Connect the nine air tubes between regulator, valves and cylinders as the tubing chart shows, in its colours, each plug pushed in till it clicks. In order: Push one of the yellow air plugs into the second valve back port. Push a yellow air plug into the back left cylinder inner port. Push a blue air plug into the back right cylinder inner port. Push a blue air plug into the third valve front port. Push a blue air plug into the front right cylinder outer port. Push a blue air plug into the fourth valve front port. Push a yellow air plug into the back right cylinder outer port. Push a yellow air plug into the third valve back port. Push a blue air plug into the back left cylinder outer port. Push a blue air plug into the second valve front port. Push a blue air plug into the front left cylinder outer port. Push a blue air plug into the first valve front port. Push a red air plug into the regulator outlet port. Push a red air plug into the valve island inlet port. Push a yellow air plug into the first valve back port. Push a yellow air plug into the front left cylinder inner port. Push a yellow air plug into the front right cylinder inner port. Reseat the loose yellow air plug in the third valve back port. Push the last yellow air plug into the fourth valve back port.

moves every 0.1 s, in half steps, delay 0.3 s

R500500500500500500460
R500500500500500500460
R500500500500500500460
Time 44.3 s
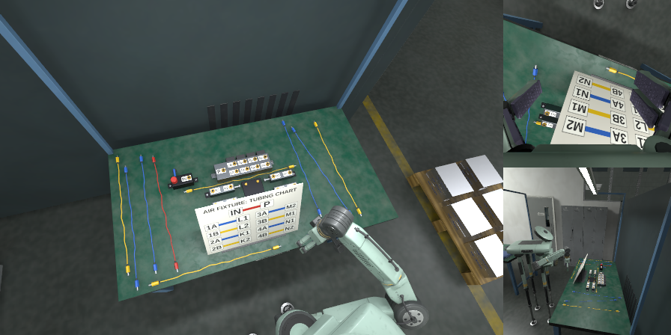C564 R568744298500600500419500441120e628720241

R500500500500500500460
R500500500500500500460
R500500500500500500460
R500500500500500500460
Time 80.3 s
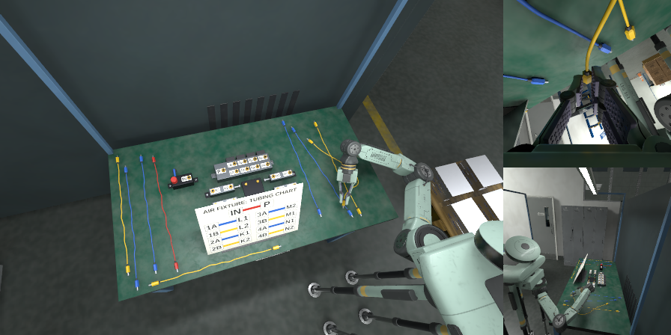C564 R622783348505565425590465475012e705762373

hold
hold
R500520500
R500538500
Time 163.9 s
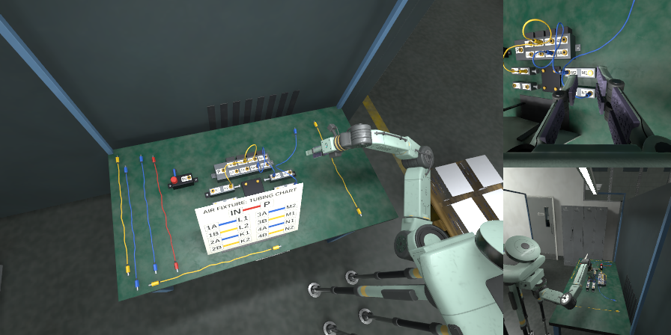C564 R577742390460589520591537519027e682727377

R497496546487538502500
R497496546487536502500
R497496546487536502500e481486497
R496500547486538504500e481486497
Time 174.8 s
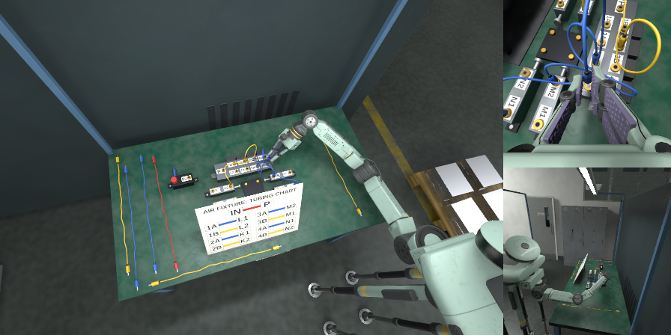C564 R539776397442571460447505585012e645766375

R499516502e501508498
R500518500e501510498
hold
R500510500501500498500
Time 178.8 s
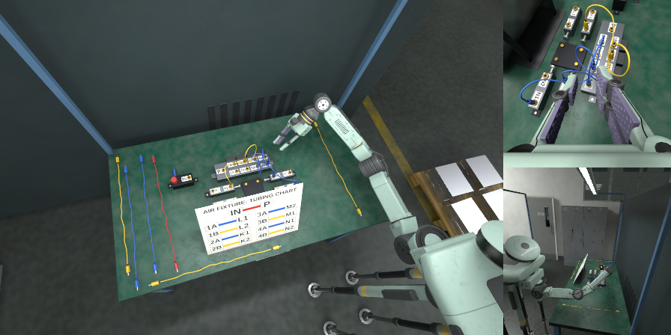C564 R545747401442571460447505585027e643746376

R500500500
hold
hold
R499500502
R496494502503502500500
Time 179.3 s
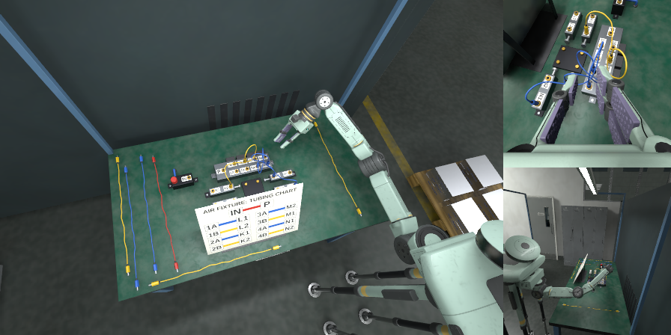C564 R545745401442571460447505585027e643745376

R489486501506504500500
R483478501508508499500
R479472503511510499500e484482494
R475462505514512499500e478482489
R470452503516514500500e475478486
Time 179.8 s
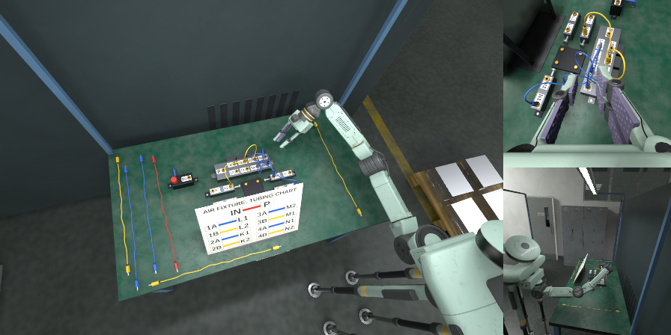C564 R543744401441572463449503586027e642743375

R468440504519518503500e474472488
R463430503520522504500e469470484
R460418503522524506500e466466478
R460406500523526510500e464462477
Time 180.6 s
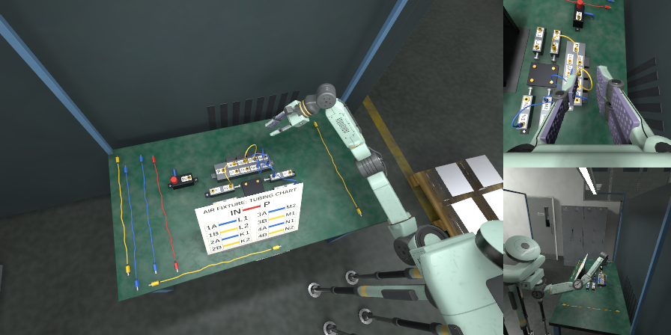C564 R530718403433574498473478594027e629730368

R473404485527514518500e454490465
R481404486524516518500e456490462
R488402487524518518500e453490456
R496404489523520520500e452492455
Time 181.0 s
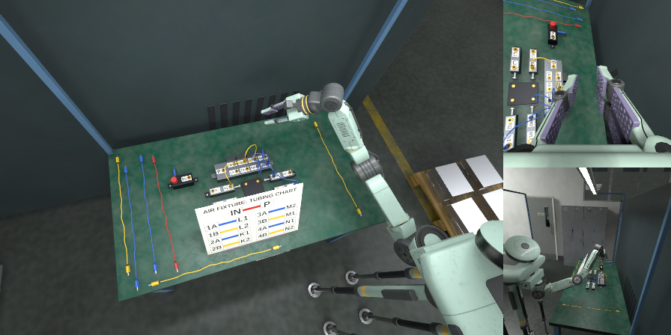C564 R523696400426564520488458590027e620725360

R505410494518522519500e454494452
R513416498515524519500e454492449
R520428501511524518500e454494447
R527440505507526517500e457494446
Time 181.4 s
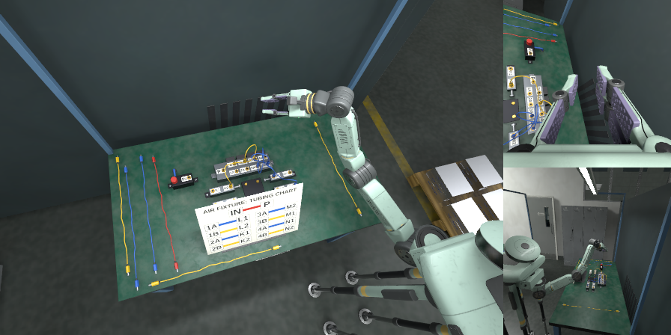C564 R521676398422549538506445583027e610722351

R532454509502528513500e461492445
R535468512499528510500e462490443
R538484514496528507500e463492442
R537502516493528502500e469494441
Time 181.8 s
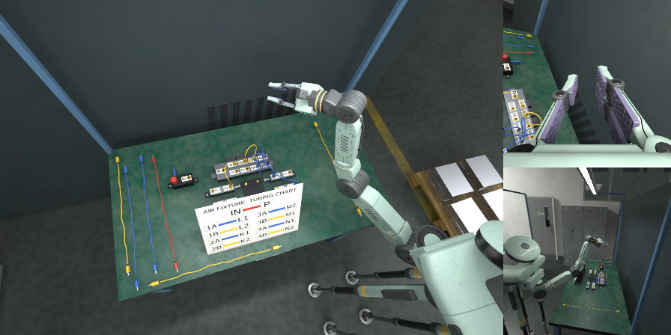C564 R525663398424538552524442578027e604721343

R534516516490528499500e472492441
R532528512488526495500e475492441
R532542509487524494500e475494444
R529552507485522490500e479496445
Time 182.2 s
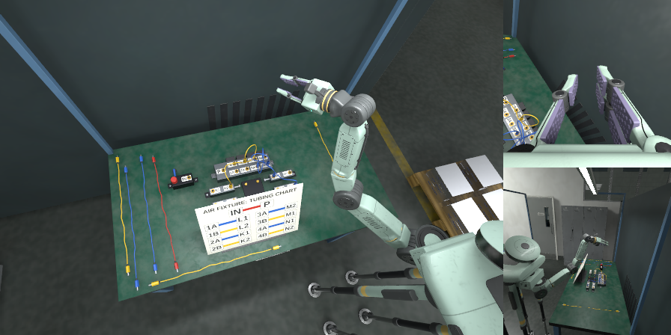C564 R534659401434537566543446573027e595718328

R524558503485522487500e482494447
R521562497485520484500e486492448
R519566493485516481500e488494450
R516566490486514480500e491494452
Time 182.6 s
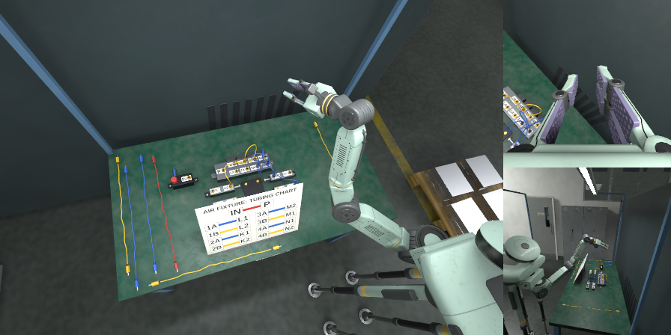C564 R539667403445545570551451571027e592718319

R515562486486514480500e493494457
R512560484487512481500e494496461
R510554482489508482500e495498464
R509550481490506481500e497498470
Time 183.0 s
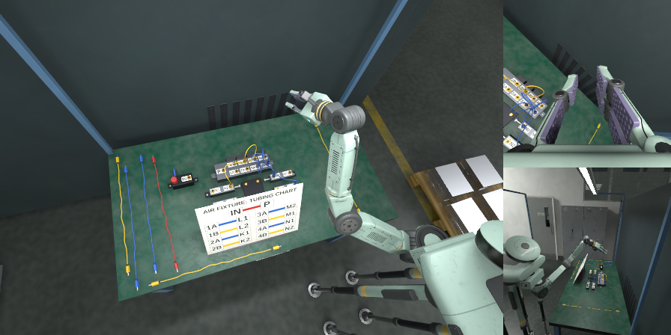C564 R544681401461559570554452570027e589717307

R509542484492506482500e498498475
R507538485493504486500e497498479
R505528488494504489500e500498482
R504522490495502490500e501498487
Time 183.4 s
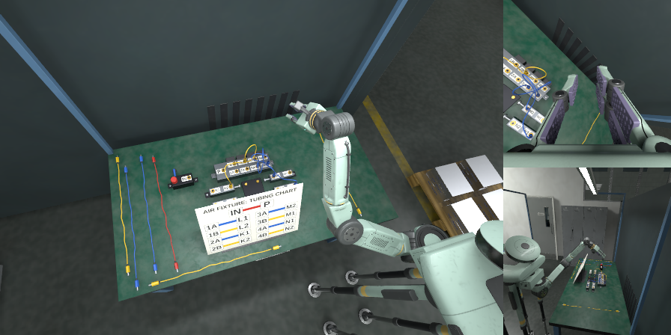C564 R546692398473569568551451570027e588716300

R502514491498502493500e499498492
R501508496e498500496
R501502498498500499500
hold
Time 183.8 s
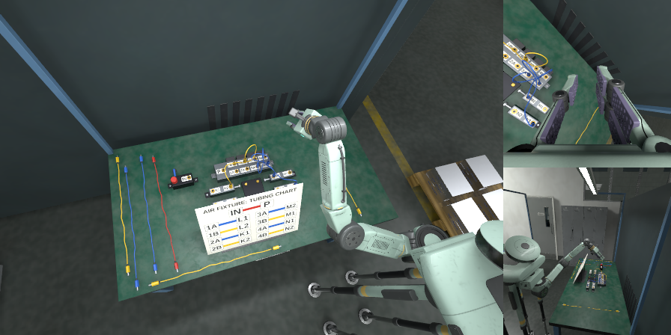C564 R547697396479572566549450571027e587716297

R500500500
hold
R502502501
R510510504497504500500
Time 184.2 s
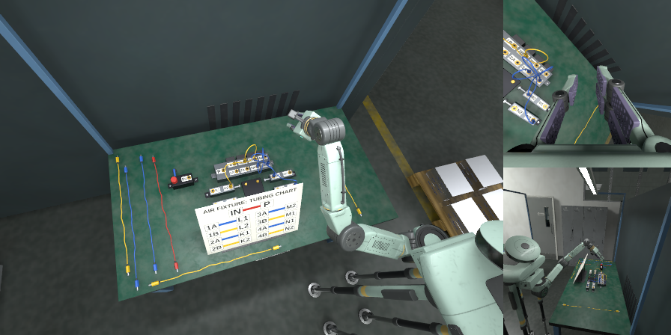C564 R547698395480573565549450571027e587716296

R529528512493510499500e498504499
R557556520484520497500e498506499
R584586523474528496500e497510497
R607614517468536494500e493516499
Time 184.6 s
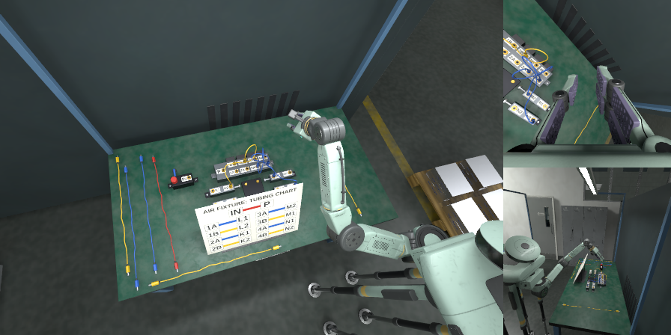C564 R548700396481574565550451571027e587717296

R632644506461542490500e491522498
R651668485452548485500e492524501
R661676458446552480500e492524501
R673680426441556473500e492526501
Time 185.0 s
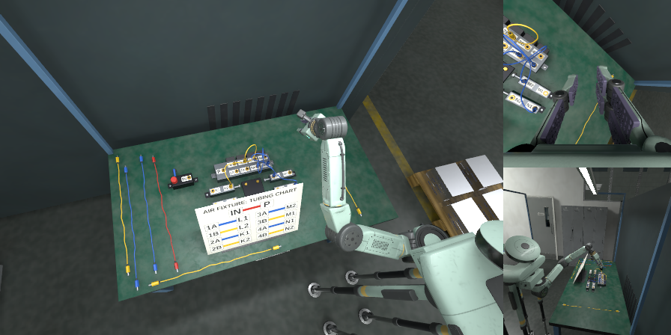C564 R567719400496585552564462567027e586720296

R673670396440556469500e492526501
R663648371439552463500e491528498
R653622352438548462500e491528498
R634590349442544463500e493528499
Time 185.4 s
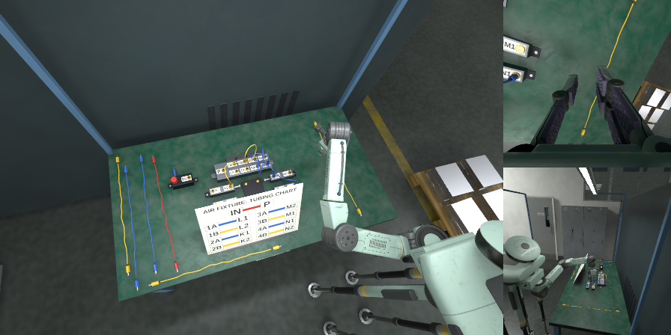C564 R601756389522597513582475552027e584725295

R613562357449538464500e494524498
R586536376457530468500e496522499
R561518405466522475500e496516499
R541508435476514482500e497512500
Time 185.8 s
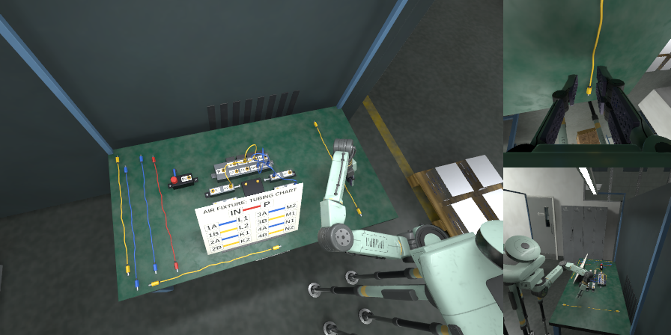C564 R628778363539587469589472536027e583729294

R520502467488506489500e500506503
hold
hold
hold
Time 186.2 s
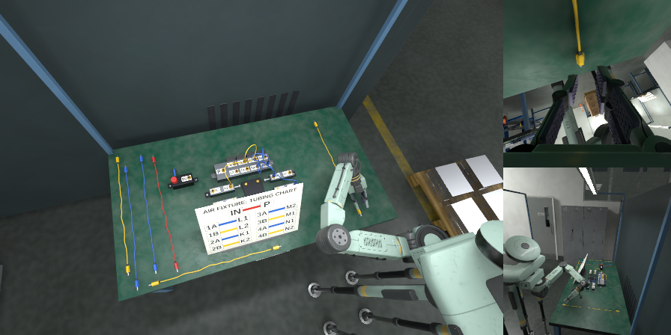C564 R643783341546567442589464529027e582732293

hold
R500524500501502498500
R502548501
R503550500e496526507
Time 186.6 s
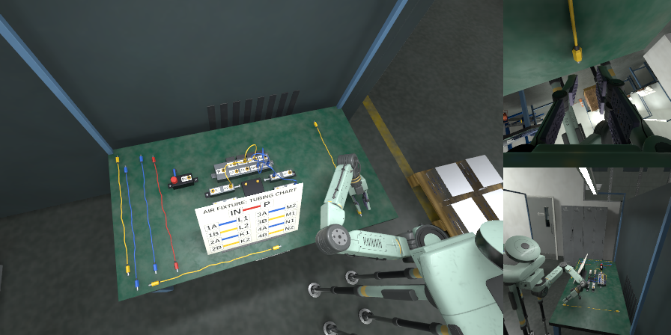C564 R643783341547566441588463529027e582733294

R502536501502500501500
R500522500
R500518500
hold
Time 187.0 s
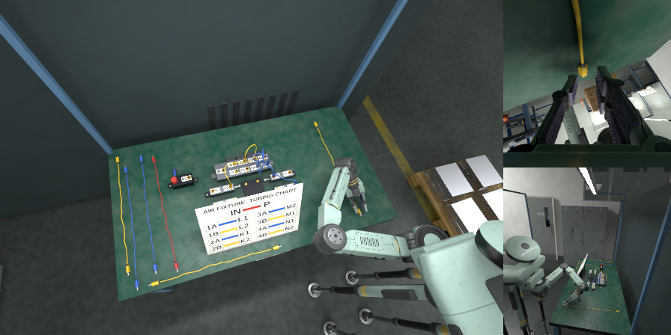C564 R644792341546566441589463528027e581738295

R500510500500500500473
hold
hold
R504506501
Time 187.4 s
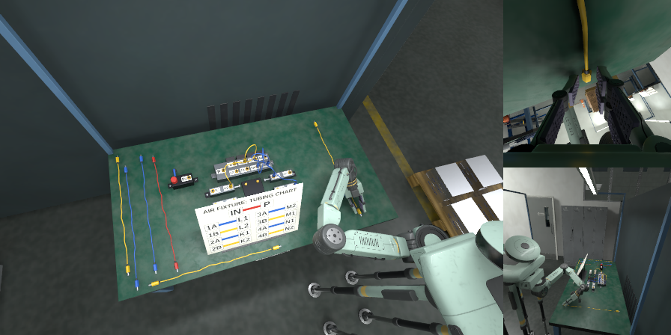C564 R643793341546566440589463527026e581739295

hold
hold
hold
hold
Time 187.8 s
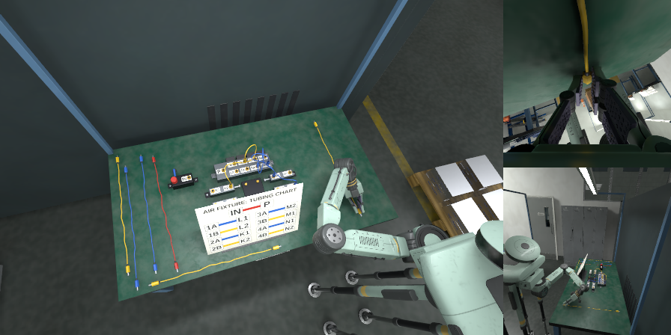C564 R643794341546566440589463527012e581739295

hold
hold
R502494501
R500480500
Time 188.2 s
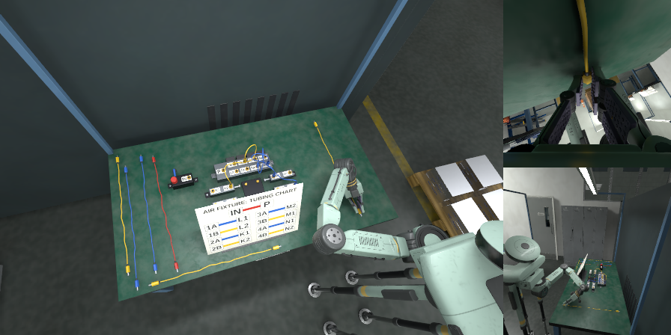C564 R643794341546566440589462527012e581739295

R501460498e504472495
R500444500e505460491
R500424500e508456494
R497412503503498500500e509456487
R484432515510490506500e510458477
